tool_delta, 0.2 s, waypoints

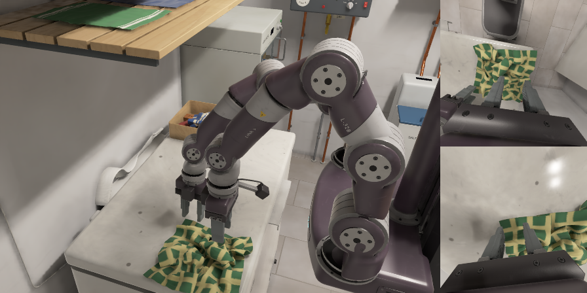R -64 765 806, -3 100 -9, 92 -1 -39, 40. L 18 640 621, 0 100 -1, -33 0 -94, 40. Base. Camera 812, 1 54 84, 100 -2 0

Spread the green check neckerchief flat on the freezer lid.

R501499520500499500500 L500500500 B500500500
